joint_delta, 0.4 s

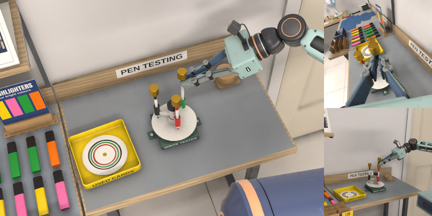R joints 61 91 91 95 -34 57 -68, 564 122 184, 7 89 -45, 100 -8 0, 7. Torso joints 310. Base. Camera -150 302 1159, 55 -8 -83, -23 -97 -6

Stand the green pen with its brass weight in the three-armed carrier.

R501534482499471492485493 T502
